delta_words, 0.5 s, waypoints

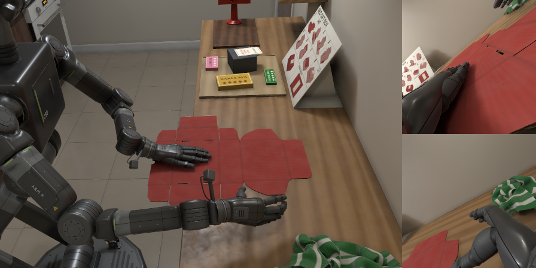R 126 806 826, 46 37 80, 88 -7 -47, 96, tips 16 -12 122, 21 105 124, 4 107 125, -12 107 122, -28 103 103. L -109 937 1080, 42 91 0, -91 42 -1, 29, tips 56 -104 74, 26 -143 98, 4 -154 101, -18 -145 97, -39 -122 87. Base. Camera 1746, -3 58 81, 100 5 0

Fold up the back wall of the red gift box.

R right 16 down 29 away 14 tipaway 0t500500500i500499501m501500500r500500500l500501500 L right 20 down 8 away 1 tipright 19 close 1i501497495m500501500r500500500l499498497 B500500500
